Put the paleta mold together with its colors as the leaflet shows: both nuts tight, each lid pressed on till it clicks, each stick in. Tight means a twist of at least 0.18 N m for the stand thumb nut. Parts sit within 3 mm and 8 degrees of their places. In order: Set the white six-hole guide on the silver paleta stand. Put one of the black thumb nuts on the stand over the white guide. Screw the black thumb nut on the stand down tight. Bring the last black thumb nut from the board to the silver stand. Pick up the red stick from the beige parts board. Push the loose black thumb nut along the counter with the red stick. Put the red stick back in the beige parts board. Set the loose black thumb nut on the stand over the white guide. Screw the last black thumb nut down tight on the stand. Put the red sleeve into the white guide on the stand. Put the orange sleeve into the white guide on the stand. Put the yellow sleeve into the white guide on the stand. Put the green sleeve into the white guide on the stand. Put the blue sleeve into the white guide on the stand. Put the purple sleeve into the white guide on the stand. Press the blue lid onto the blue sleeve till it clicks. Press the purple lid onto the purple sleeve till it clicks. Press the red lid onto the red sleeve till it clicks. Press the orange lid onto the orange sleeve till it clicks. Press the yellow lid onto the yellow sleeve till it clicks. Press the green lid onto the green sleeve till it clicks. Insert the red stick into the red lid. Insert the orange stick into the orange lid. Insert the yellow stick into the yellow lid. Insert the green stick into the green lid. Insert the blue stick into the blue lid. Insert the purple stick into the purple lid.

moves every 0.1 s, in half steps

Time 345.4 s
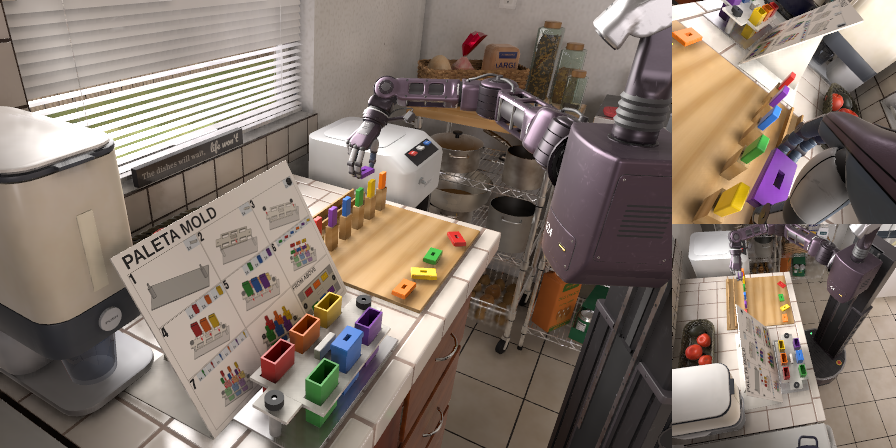C529 R523621546500600501438501422048t513509605i520570605m505570605r492533549l482533544e598575549

R498482384
R497494380498498500500
R497502380498496500500t502533491r500501499l500501499
R497506380
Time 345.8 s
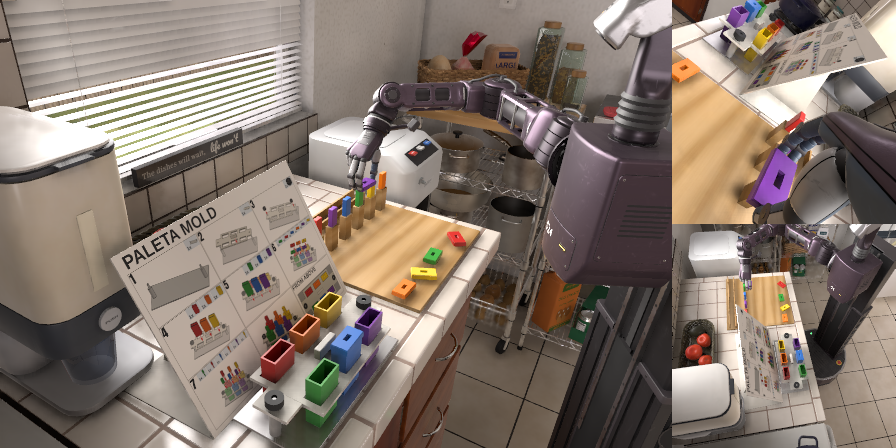C529 R522620522500600501440501420048t512509605i520570605m506570605r492534548l482534543e599575549

R497508380498496500500
R497510380
R497510380498496500500
R498508378i498483498r500501500l500501500e448482485
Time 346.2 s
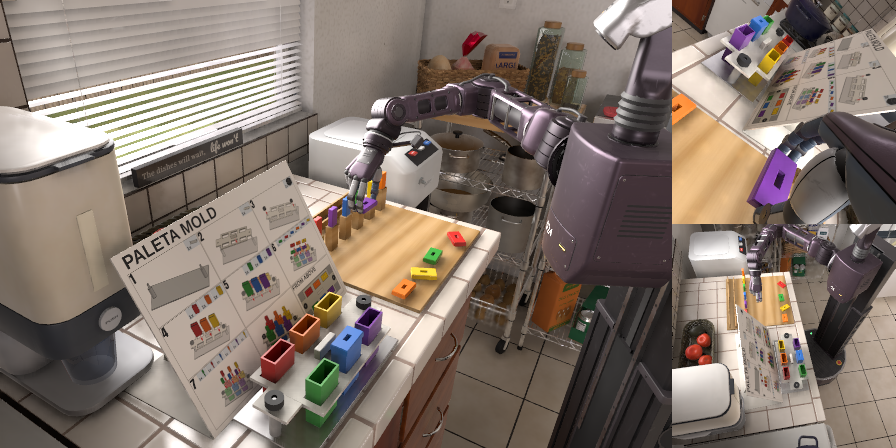C529 R521622498501600501441501419048t512509605i520570605m506570605r492534548l482534543e593574548

R498508378
R499506380500496502500
R499508380
R499508382498496500500r500501499e416478456
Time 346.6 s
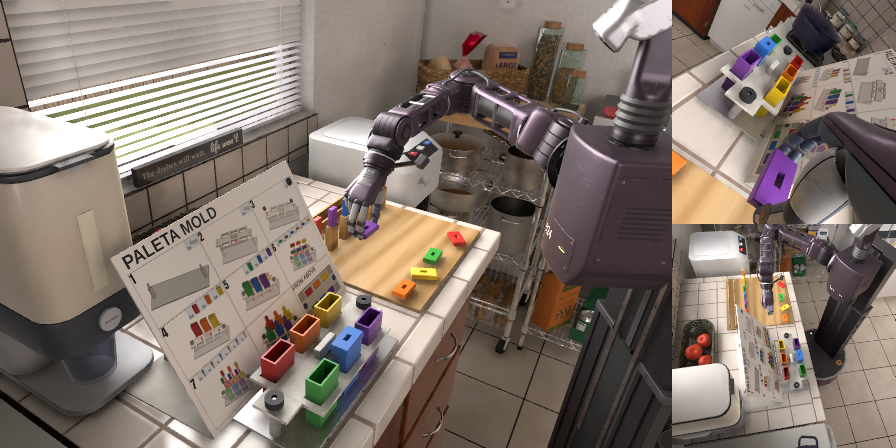C529 R520624474500600501443501418048t512510604i519570605m505570605r492535548l482535543e578570543

R499508382
R497508380500498500500
R500508378500498502500
R500508378498496501500
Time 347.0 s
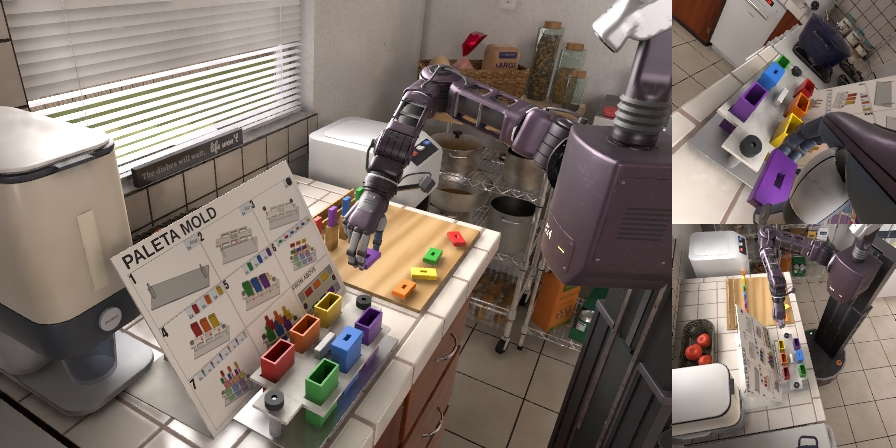C529 R520625449500600501445501416048t512510604i519570605m505570605r492536547l482535543e559566531

R499506380e420494414
R498506384500498500500
R498506392
R498506409
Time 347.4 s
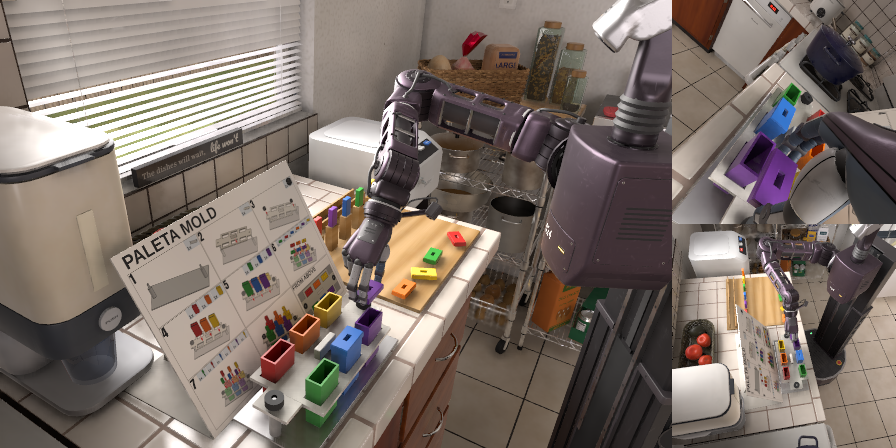C529 R519627427501600501446501416048t512510604i519570605m505570605r492536547l482535543e544565512

R498504434498500501500
R501502463
R502500484
hold
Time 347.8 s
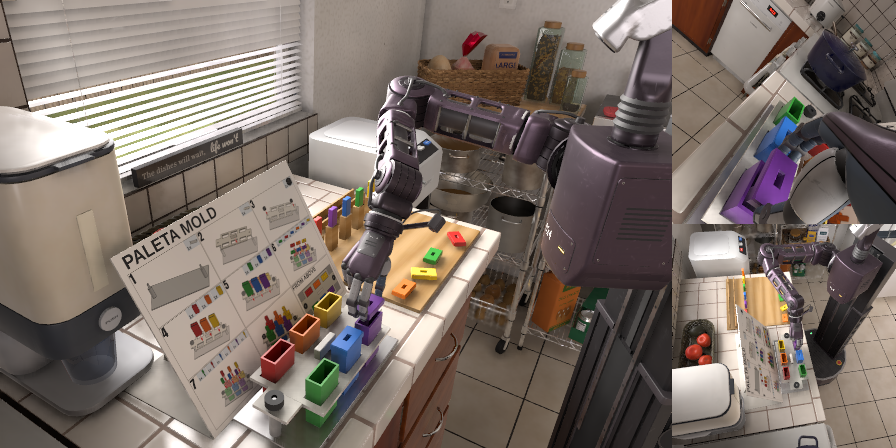C529 R519627420500600500446500416048t512510604i519570605m505570605r492536547l482535543e540567504

hold
R502506499500498500500
R502512499
R502514499500498500500
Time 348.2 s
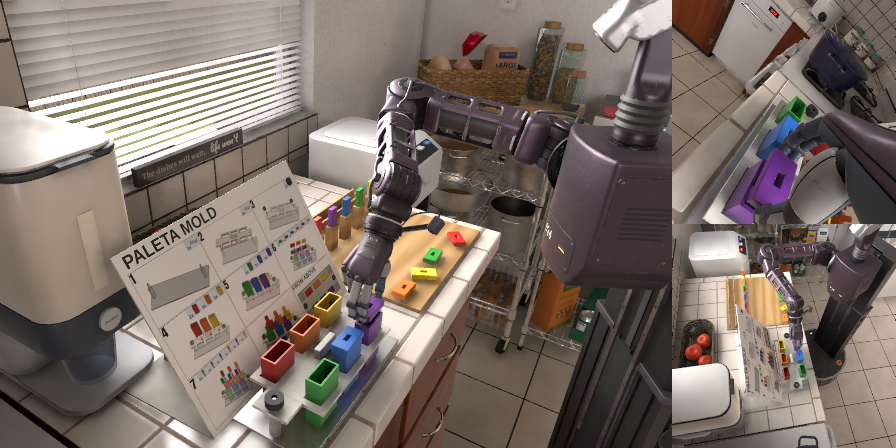C529 R519629420500600500447500415048t512510604i519570605m505570605r492536547l482535543e540568504

R502514499
R502514499
R502516499
R502516499
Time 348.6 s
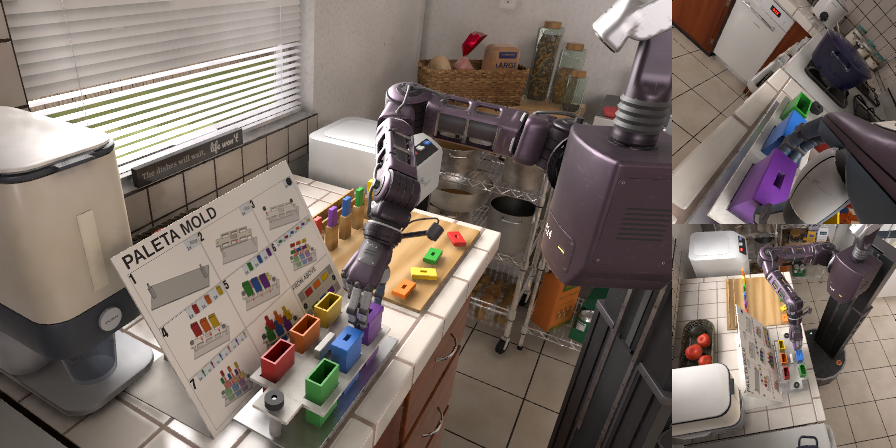C529 R519632420500600499448500415048t512510604i519570605m505570605r492536547l482535543e539570505

R503514497
R500512498
R500512498
hold
hold
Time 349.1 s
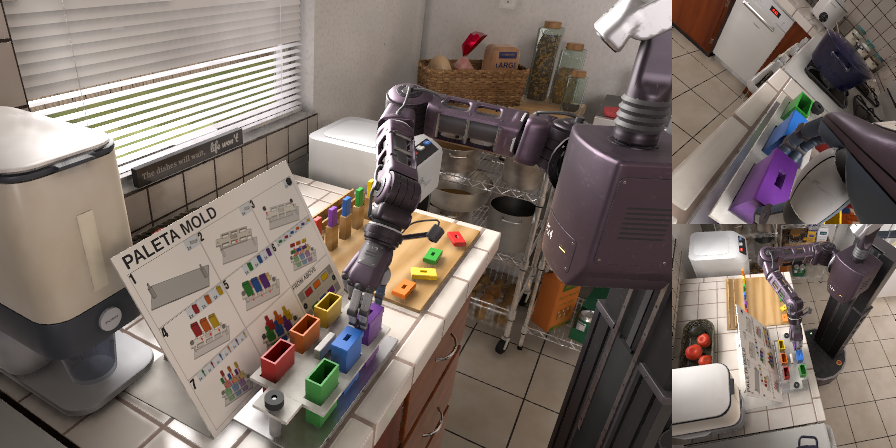C529 R519632420500600499448499415048t512509604i519570605m505570605r492536547l482535543e539571504

R500516498
R500520498
R500524500
R500526500
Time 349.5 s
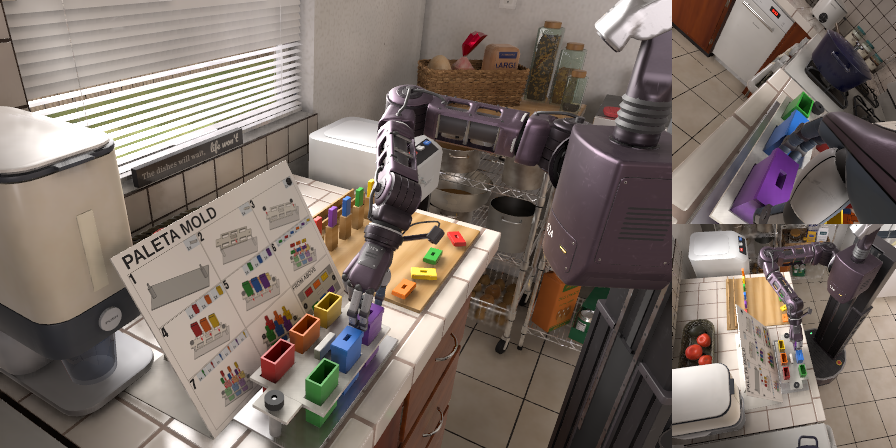C529 R519633420500600499448499415048t512509604i519569605m505570604r492536547l482535543e539571504

hold
hold
R500512500
R500502500t502526495i500488499m500488498e500488498
R500502500t501509500i500496500m500496500e500488498
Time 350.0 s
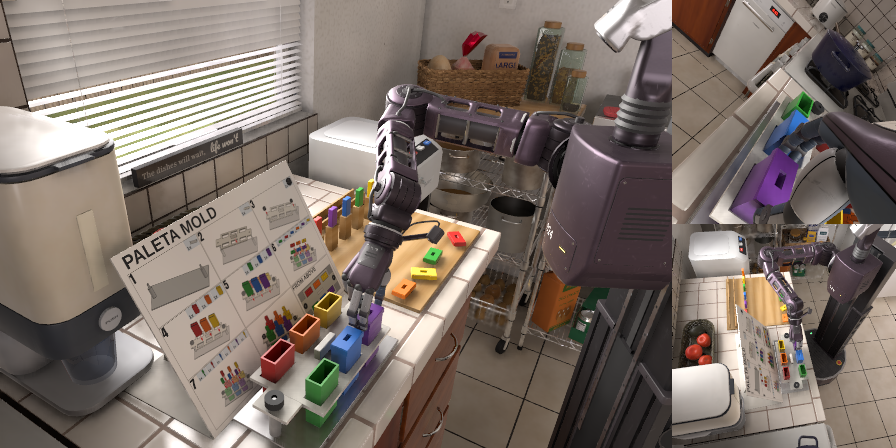C529 R519633420500600499448499415048t512509604i519569605m505570604r492536547l482535543e539571504

Rt500499500i500501500m500501500e500498500
Rt500497500i499503500m500503500
Rt500496500i499505500m500505500
Rt500493500i500507500m500507500r500500503l501498502
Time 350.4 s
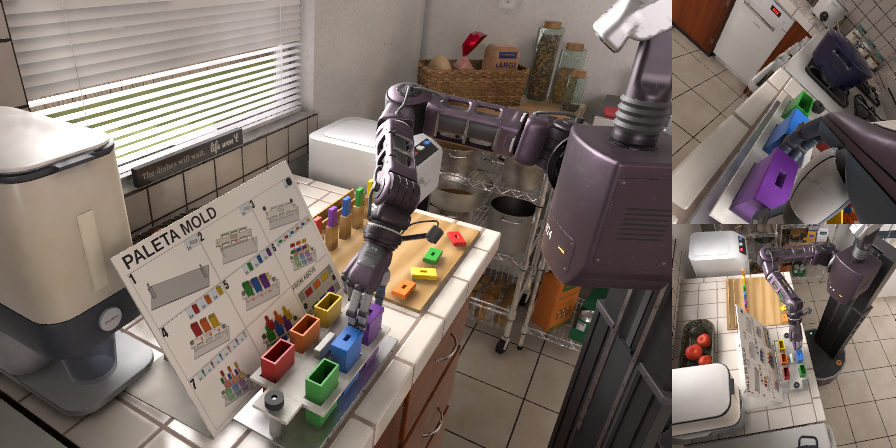C529 R519633420500600499448500415055t512505604i519573605m506573605r492536547l482535543e539570504

Rt500496500i501504500m500508500r500499503l500499502
Rt500499500i501500500m500508500r500498506l500499505
R501498496m499507500r500500504l500500503
R501482496i500499500m499506500r500500503
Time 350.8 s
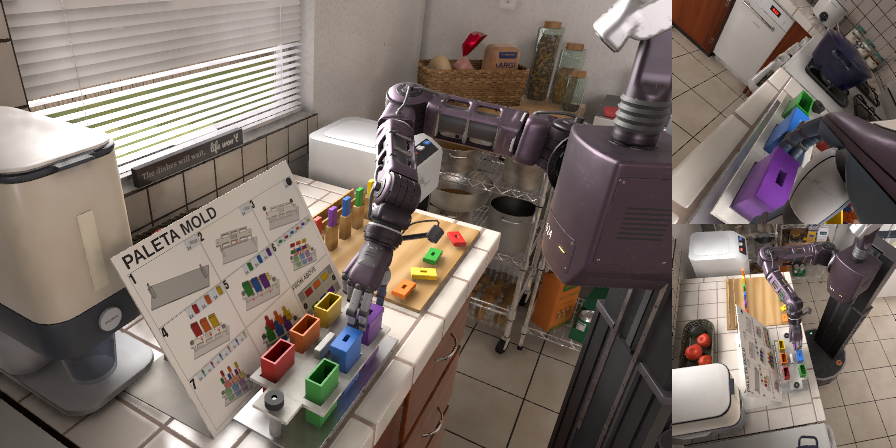C529 R519633420500600499448499415062t512502604i520576605m506578605r492534552l482534547e539570505

R500464502t501501500r500500502l500500501
R500454525m500499501l500500501
R504456550m500494500l500500501
R506468574r500500501l500500501
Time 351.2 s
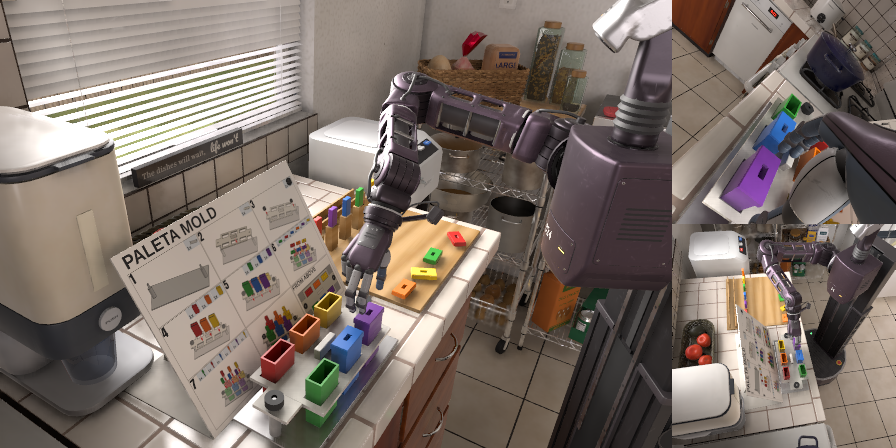C529 R519625425500600500448500415062t513503604i520576605m505579605r492534554l482534548e543565510

R505484580l501499502
R504496565
R504500542e527492532
R501502519e515494516
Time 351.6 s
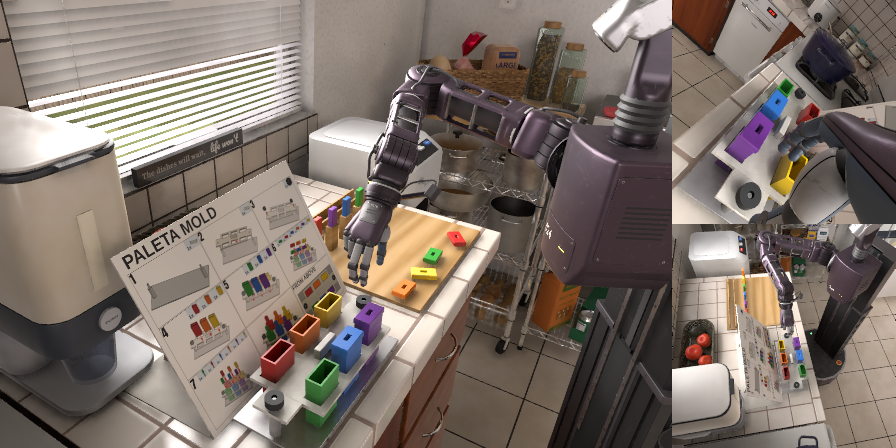C529 R520623439500600499448500415060t513503604i520576605m505576605r492534555l482533550e551564521

R501500504
hold
hold
B498504496
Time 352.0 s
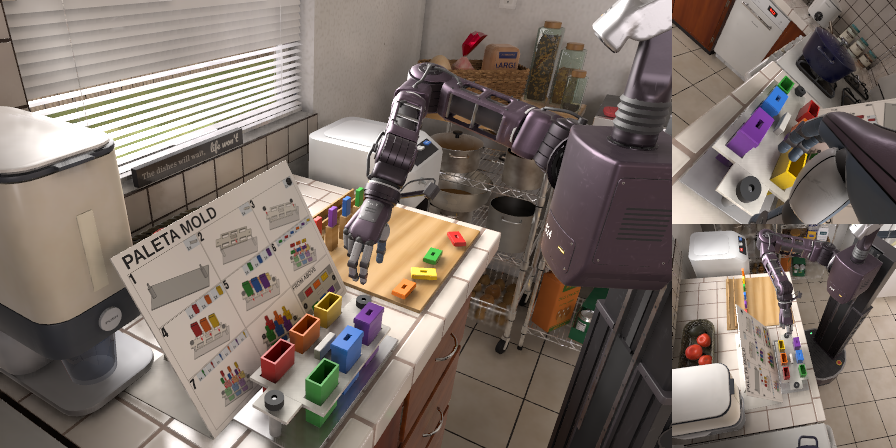C529 R520623440501600499448500415060t513503604i520576605m505576605r492534555l482533550e552564522

B493514483
B487528466
B482541452
B480548445
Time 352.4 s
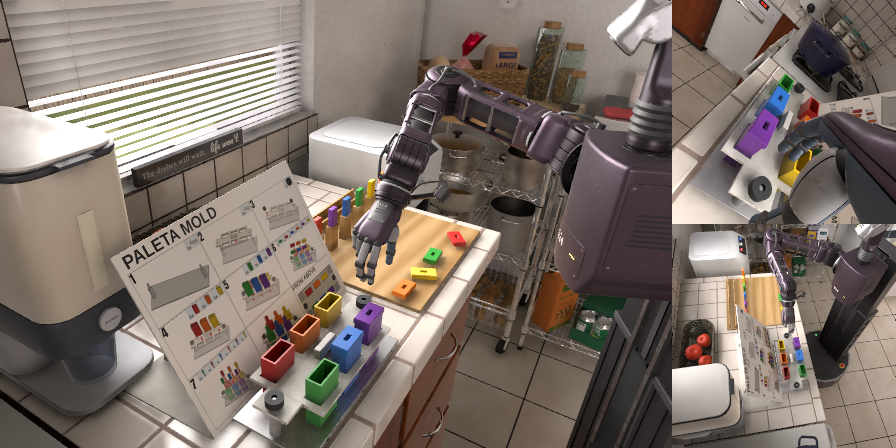C529 R525623439501600499440500420060t513503604i520576605m505576605r492534555l482533550e564563517

B480547445
B482540452
B487528466
B494514483
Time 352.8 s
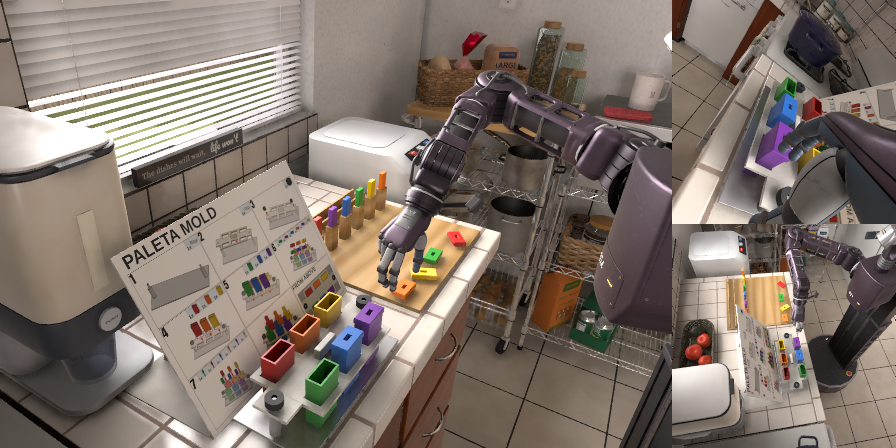C529 R535623434500600500429500429060t513503604i520576605m505576605r492534555l482533550e584564508

hold
hold
hold
hold
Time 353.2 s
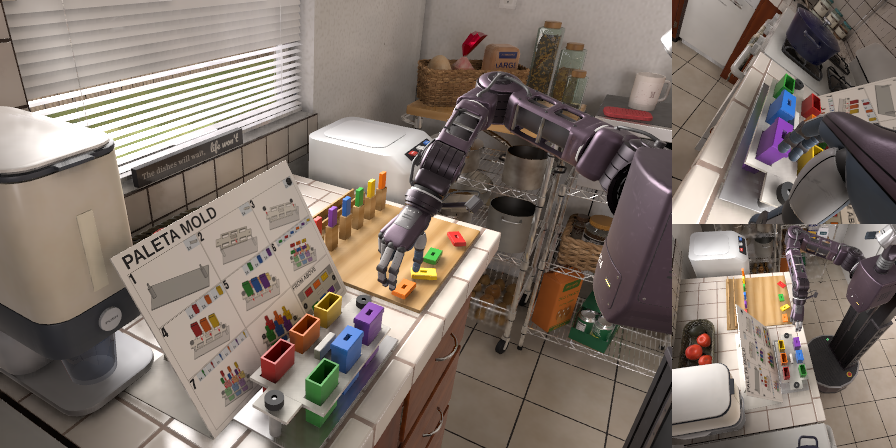C529 R534623435501600499429500430060t513503604i520576605m505576605r492534555l482533550e584564507

hold
R511504513500502500500t500505500i500495500m501495500
R521510540500504500500
R537518567499512498500t500505500i500495500m500495500
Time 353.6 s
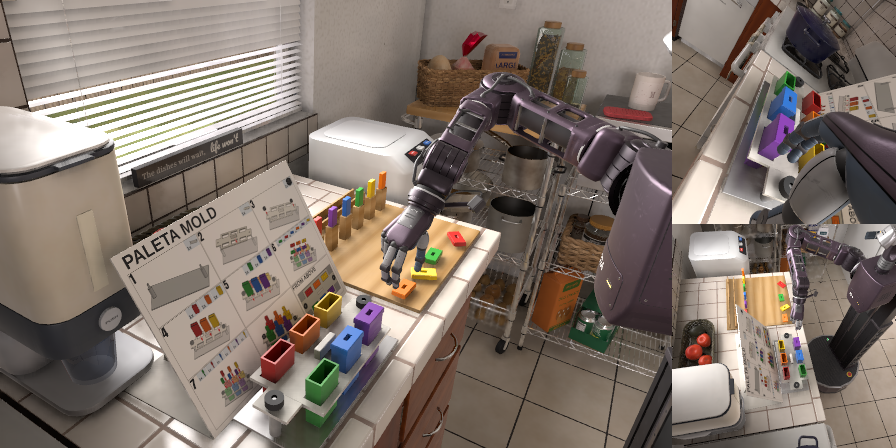C529 R536624438500600499428500430053t513506604i520572605m506572605r492534555l482533550e588565510

R547522584497518497500t500505500i500496500m500495500
R551524591497522497500t500508500i500496500l500500499
R551524591497524497500t500503500i500498500l499500500
R551524591499526498500t500510499i500494500m500495500r500500499l500500499e610522530
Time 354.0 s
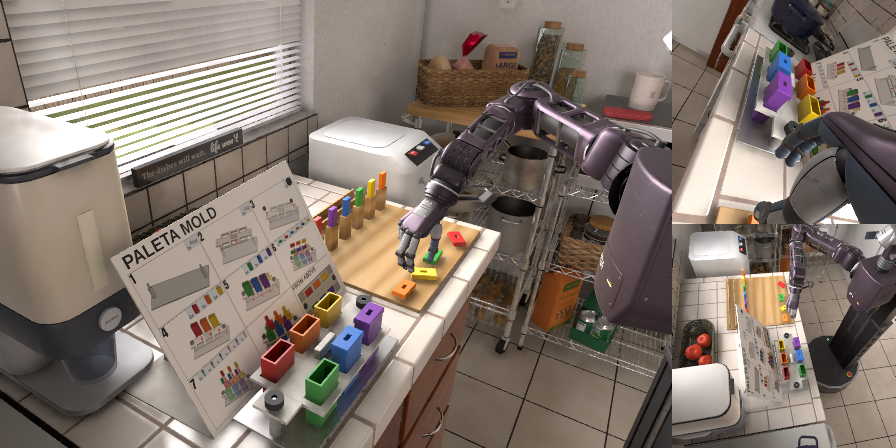C529 R546629457502600496419499442042t513513604i520568605m505568605r492534555l482533550e608571519

R551524593499526498500t500498500i501500500m500500501r500500501l500500501
R549524593497524497500i500501500m500501500l501500500
R551526593497524495500m500502500
R550526595497524497500
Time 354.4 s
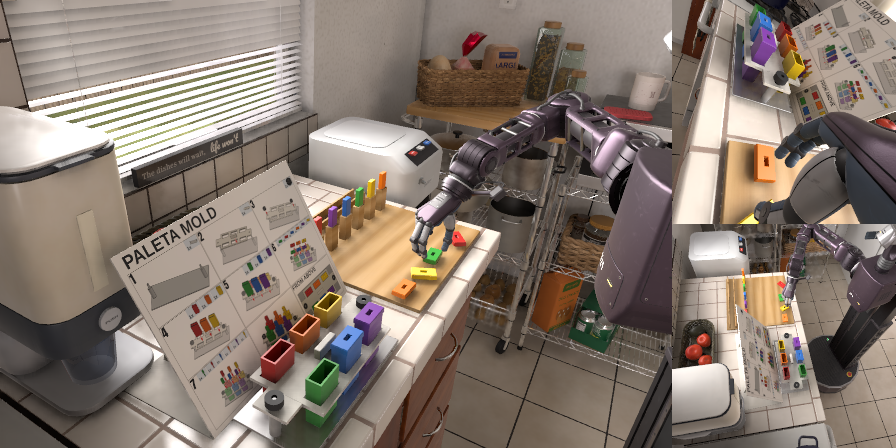C529 R557634476503600493410499457043t513512604i520567605m506567605r492534556l482533550e632576522

R551524593497524497500
R549522593497524497500
R551524593497526497500
R548524595496526499500e574520475
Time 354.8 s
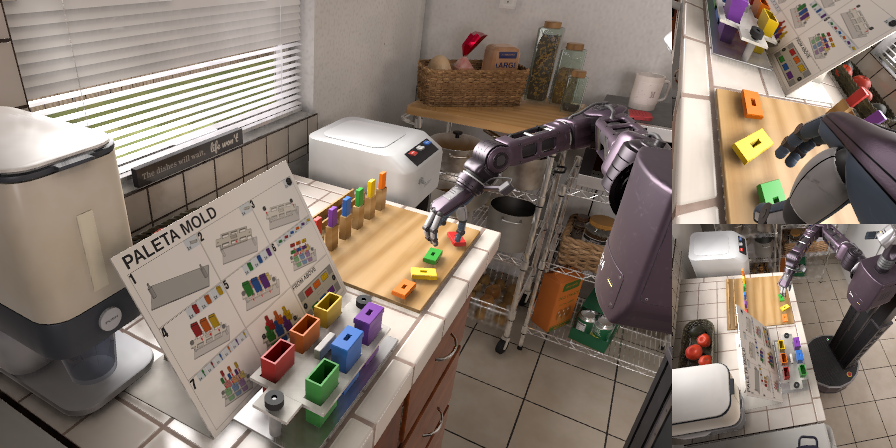C529 R567639496502599490403500474044t513511604i520567605m505567605r492534556l483533550e652581519

R549524593496524499500e564522475
R546524588496522499500e551518478
R544522581499518498500e535514482
R532516562500512498500
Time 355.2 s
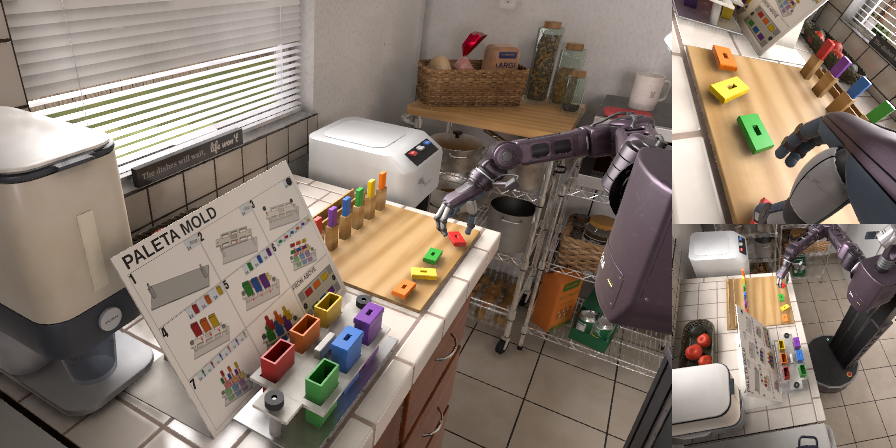C529 R577644514501599486401500489044t513511604i520567605m505567605r492534556l483533550e663585514

R520510542
R510506519
R503502505
R500500500500500500500
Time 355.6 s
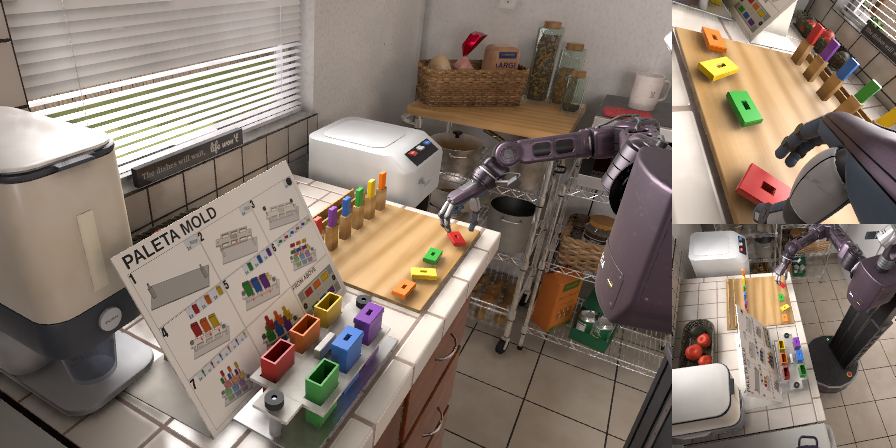C529 R580646520501599486400500492044t513511604i520567605m505567605r492534556l483533550e665585513

hold
R499498498
R496500499
R494502500
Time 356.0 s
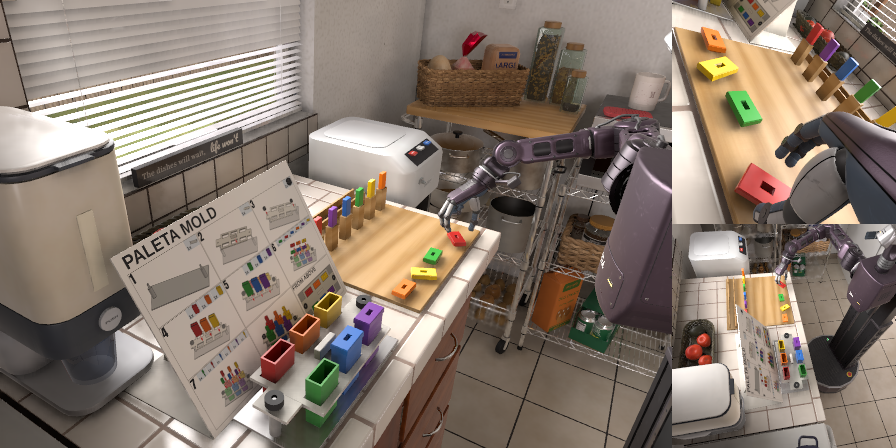C529 R580646520501599486400500492044t513511604i520567605m505567605r492534556l483533550e664585513

R493506502500498498500
R496512501
R497518497
R499524498
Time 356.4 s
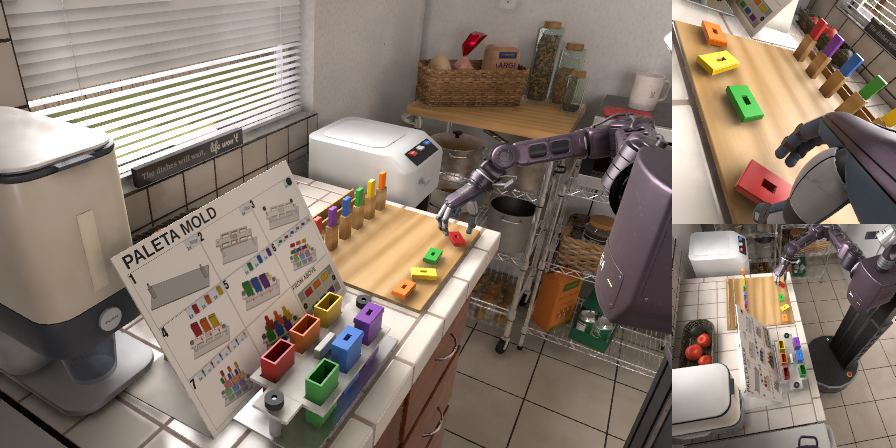C529 R579649521502599486400501491044t513511604i520567605m505567605r492534556l483533550e663585514

R500524498t500506500i500495500m500495500
R499520498
R499514498i500495500m500495500
Rt500504500i500495500m500495500
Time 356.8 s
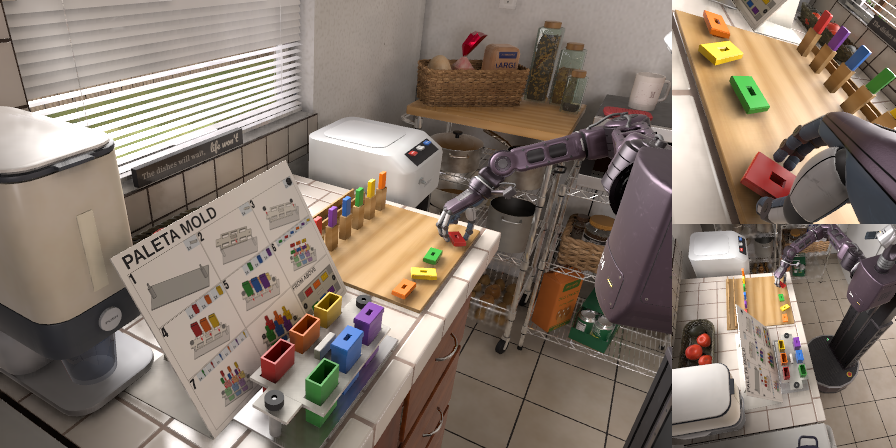C529 R579653521502599486400501491033t513516604i520562605m505562605r492534556l483533550e661584515

Rt500504500i500495500m500495500
Rt500504500i500495500m500495500
Rt500501500i500495500m500495500
Rt500505499i500497499m500498499r500500499
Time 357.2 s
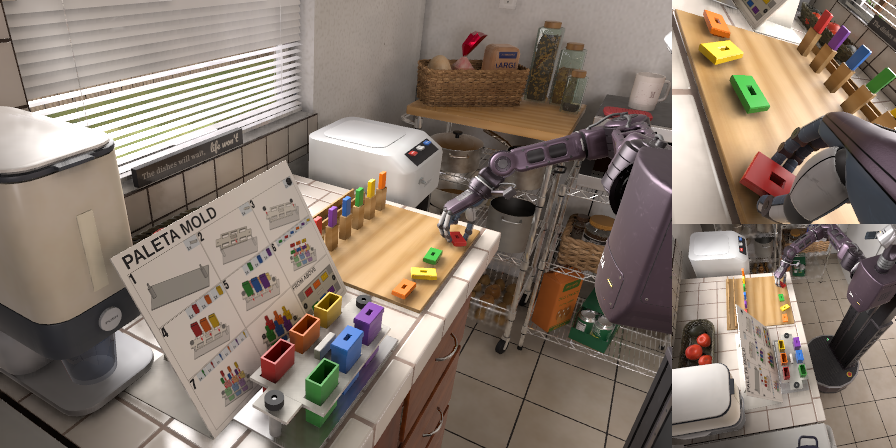C529 R580652521502599486400500491027t513517605i520557606m506557606r492534556l483533550e661584515

Rt501518495i499493498m499493497r500500498l500500498
R499500498t502529490i498488496m499489495r500500497
R497500497t503531488i498486495m499487494l500500498
Ri498485495m500485494r500500498l500500498
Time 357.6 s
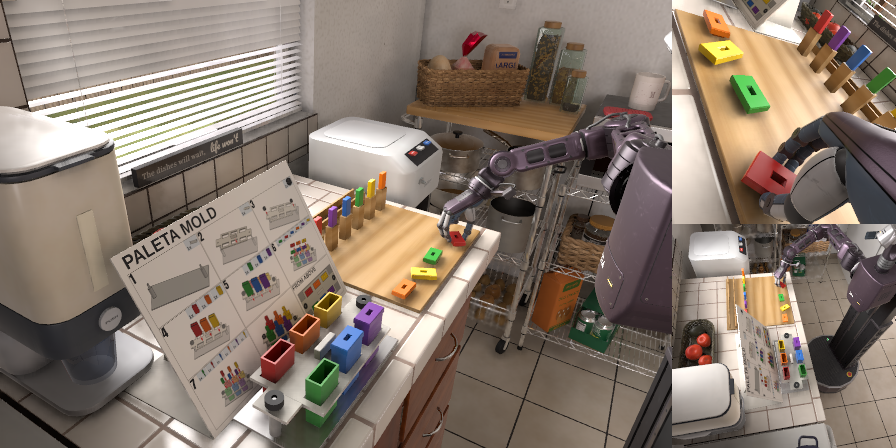C529 R579653521502599486400500491024t513520604i519557605m505557605r492534553l482533548e661584515

Rr500500498
Rr500500498l501500498
Rr500500498
R499496498
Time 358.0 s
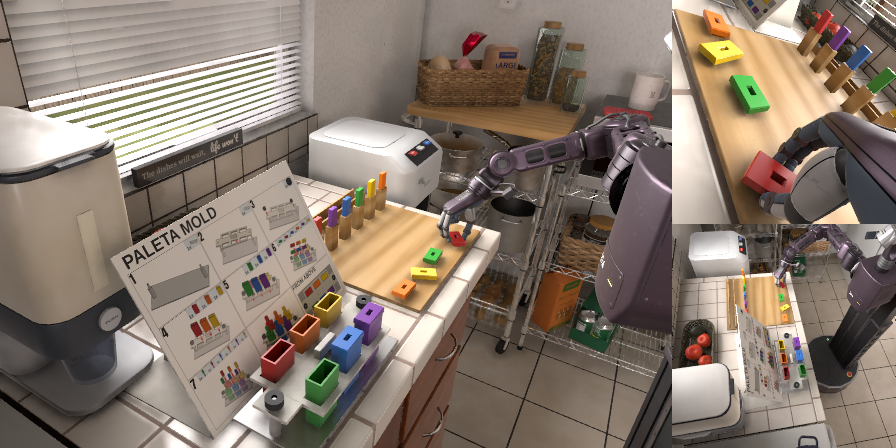C529 R579653521502599486400501491024t513521604i519557605m506557605r492534551l483533546e661584515

R497480495r499500498l500500498
R491464487500502500500
R470458462500504500500
R450462436500506500500r500501498l500501499
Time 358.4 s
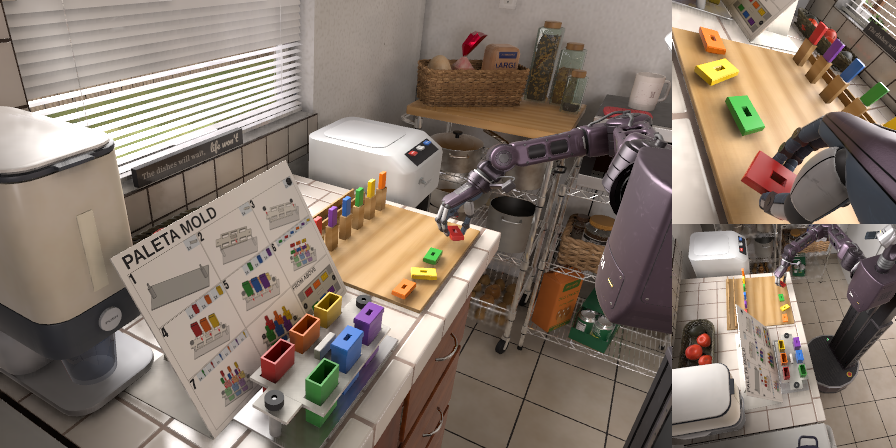C529 R575646516501599486400500493024t513521604i519557605m506557605r491534549l482533544e661584515

R435470416500508500500
R430478408500512500500
R429480406498514500500
R427478405498516501500
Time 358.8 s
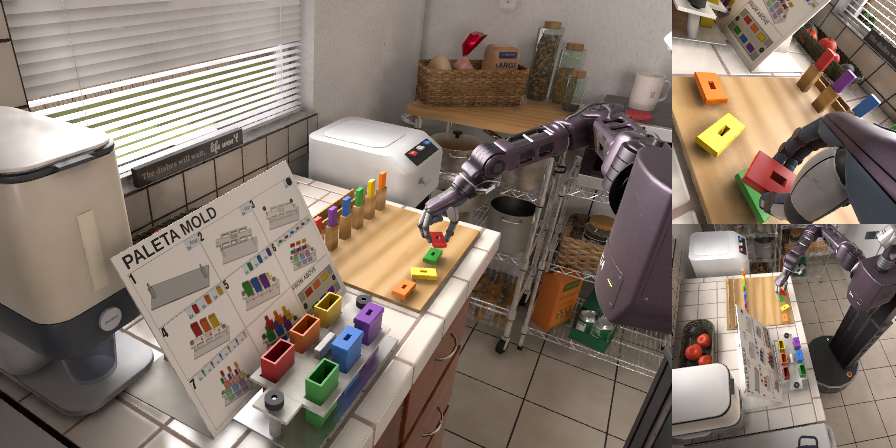C529 R561641498501599486400501501024t513521604i519557605m506557605r492535548l482534543e649580520

R427480405500516502500
R429480404500516502500
R427480403500516500500e374476501
R429480406500516500500e368472492
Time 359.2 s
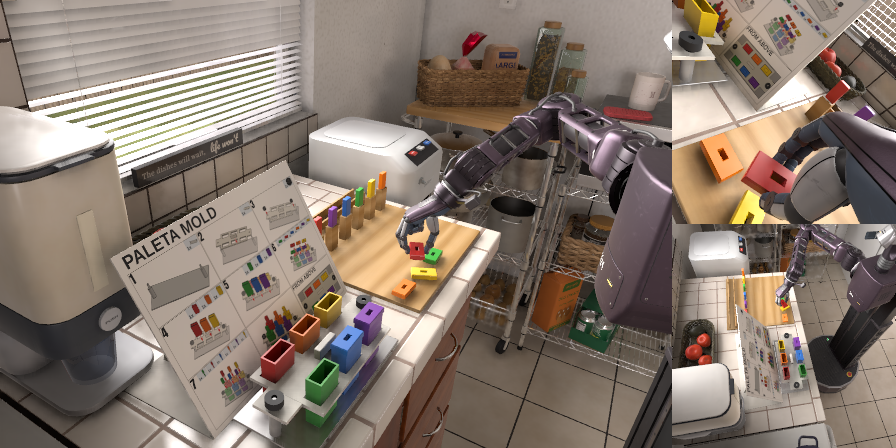C529 R546637479499599487401501512024t513521604i519557605m506557605r492535548l482534543e625577522

R428478408500516502500
R431478406500516502500
R431480406500514500500
R431480406500514500500
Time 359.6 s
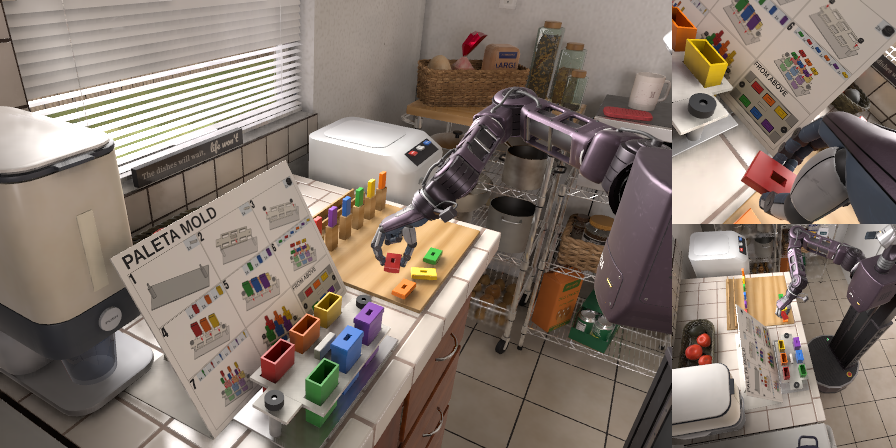C529 R532633460497599487402500522024t513521604i519557605m506557605r492535548l482534543e598573516

R429480404500514500500e385484432
R429480404500516502500e392482421
R431478404500516502500e403470412
R431478404500514502500e411464401
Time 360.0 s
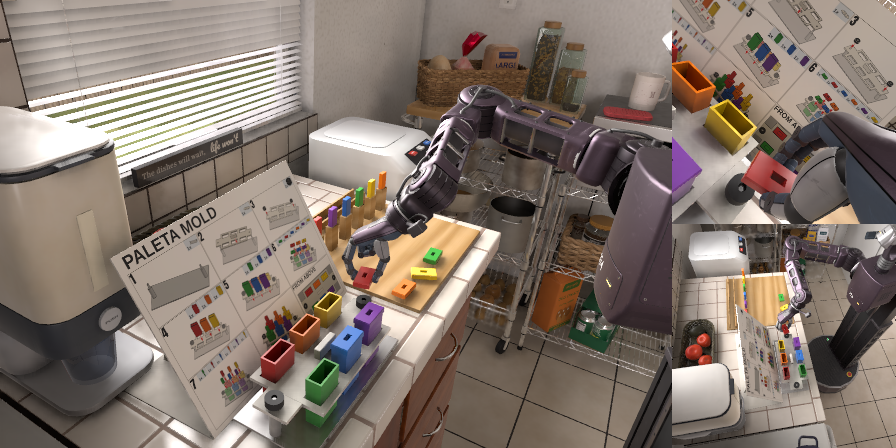C529 R517629441496599487405500533024t513521604i519557605m506557605r492535548l482534543e575569500

R431478406500514500500e422456392
R431478406500514500500e434450385
R433478407500514502500e445460381
R431478404501514502500
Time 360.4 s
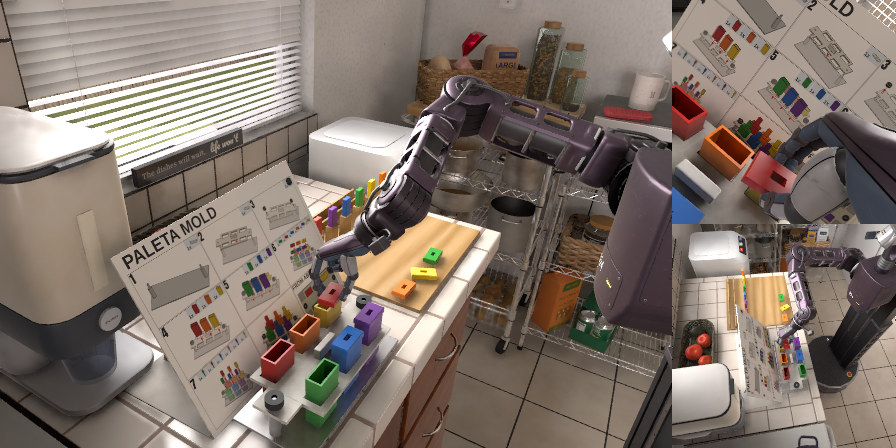C529 R502625422494599487409500542024t513521604i519557605m506557605r492535548l482534543e560560476

R431480404501516502500
R431486404500514502500e464540390
R434496411500512502500e470568396
R443512424500508500500e482568401
